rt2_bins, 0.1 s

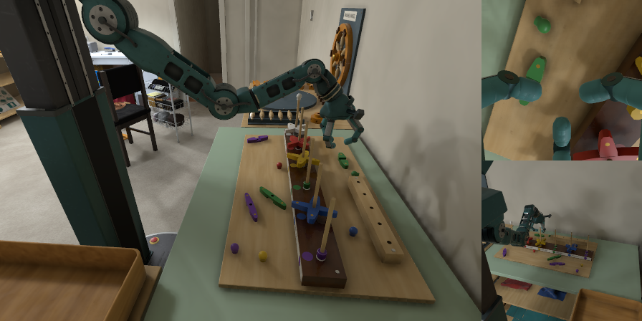R 691 67 95, 13 -7 -99, -99 7 -14, 39, tips 0 -30 137, 24 14 136, -23 14 136. Base. Camera 476 -694 476, -10 85 -51, 99 11 -1

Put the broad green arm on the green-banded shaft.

0 130 130 123 130 129 130 185 128 128 128 128 128 128 128 128 128 128 128 128
